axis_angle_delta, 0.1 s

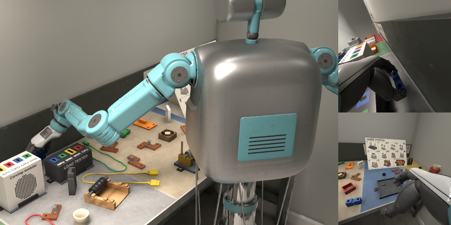R 362 -270 182, 0 58 -82, 100 1 0, 76, tips 15 1 124, 24 92 125, 7 93 126. L 300 723 65, 28 24 -93, 65 -76 0, 54, tips 15 -12 124, 24 -81 125, 7 -81 125. Base. Camera -1292 528 1002, 88 -18 -44, -19 -98 1

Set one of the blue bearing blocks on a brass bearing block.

right position: 0.0 0.0 0.0; gripper: 7.6; thumb: 0.0 0.0 0.0; index: 0.0 0.1 0.0; middle: 0.0 0.0 0.0
left position: 1.5 -2.6 3.1; rotation: 0.00 0.00 -1.00 5.6; gripper: 3.9; thumb: 0.2 -2.7 -0.5; index: -0.1 1.5 -0.2; middle: 0.0 1.4 -0.3
base: 0.0 0.0 0.0
